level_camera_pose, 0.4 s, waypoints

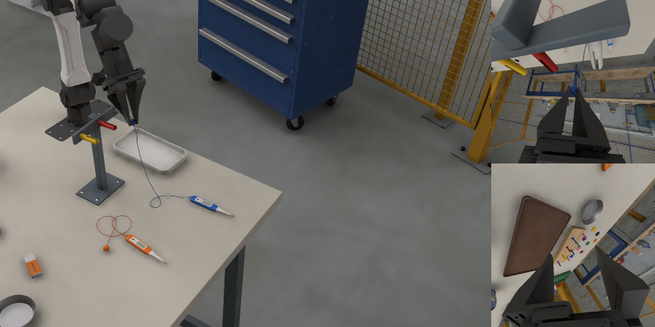R -541 937 756, 54 75 -38, 84 -46 29, 75. L -200 821 1079, 37 74 -56, 86 -5 51, 13. Camera 1062, 3 65 76, 100 -5 0
R365734439554575462584454529075 L450705520537574444586495551013

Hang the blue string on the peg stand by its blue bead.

L442705515541573445583495555011
